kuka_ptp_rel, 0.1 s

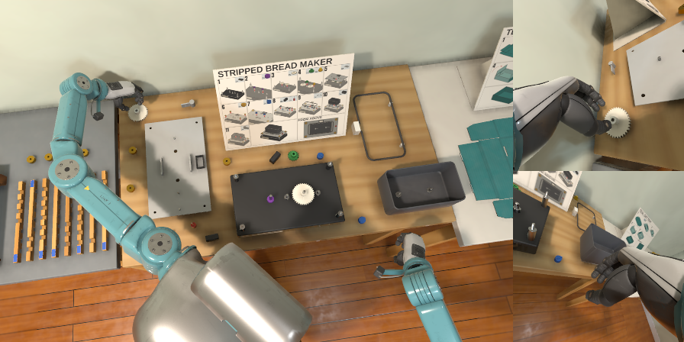R joints 94 66 -70 127 67 -78 49, 499 -241 143, 0 0 -100, 98 22 0, 26, tips 15 26 125, 24 67 126, 6 67 125. L joints 85 96 -81 54 130 -65 -64, 381 711 72, 0 0 -100, -97 23 0, 29, tips 15 -25 124, 24 -69 125, 6 -69 125. Torso joints 210. Base. Camera 163 -5 1195, 25 20 -95, 62 -78 0

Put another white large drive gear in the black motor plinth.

L: GRIP(29.7)
